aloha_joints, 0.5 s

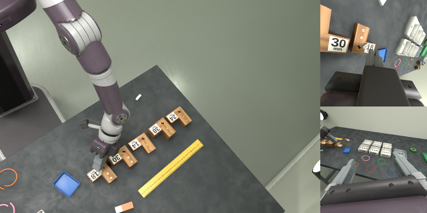R joints 82 49 41 112 -94 -72 144, 294 -328 256, 91 31 -26, 37 -90 22, 94. L joints 9 75 31 47 76 35 -58, 585 145 75, 34 -51 -79, 21 -78 59, 4. Torso joints 937. Camera 809 31 1131, -25 36 -90, 57 81 17
[0.155, 1.303, 0.537, 0.819, 1.330, 0.606, -1.015, 0.04, 1.436, 0.864, 0.709, 1.956, -1.647, -1.257, 2.511, 1.00, 0.937]

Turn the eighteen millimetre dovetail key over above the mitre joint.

[0.210, 1.343, 0.498, 0.883, 1.515, 0.718, -0.599, 0.18, 1.436, 0.864, 0.709, 1.956, -1.647, -1.257, 2.510, 1.00, 0.937]
